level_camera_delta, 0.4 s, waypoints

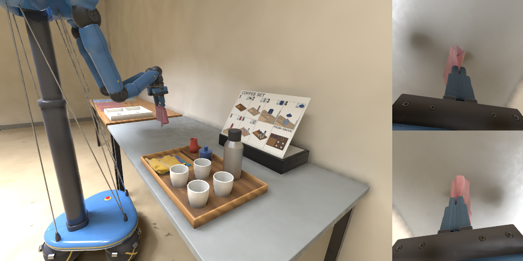R -230 218 1300, 14 99 8, -84 16 -51, 2. L -286 227 1386, 15 98 9, 84 -18 50, 2. Base. Camera 1233, 1 30 96, 100 -2 0

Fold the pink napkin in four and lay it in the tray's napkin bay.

R505498499501497499499 L502499497501497499498 B500500500
